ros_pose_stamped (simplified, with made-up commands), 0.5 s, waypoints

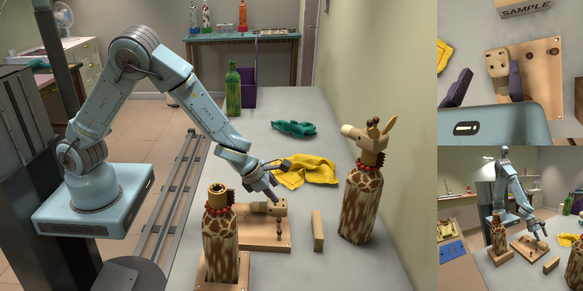R 632 -53 101, 57 1 -82, 1 -100 0, 66. Camera 603 -761 666, -14 86 -49, 99 13 -6
pose: {position: {x: 0.6320, y: -0.0532, z: 0.1014}, orientation: {x: -0.954, y: -0.002, z: -0.300, w: 0.002}}
gripper: {position: 0.0659}

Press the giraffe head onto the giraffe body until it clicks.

pose: {position: {x: 0.6437, y: -0.0522, z: 0.0813}, orientation: {x: -0.954, y: -0.003, z: -0.301, w: 0.003}}
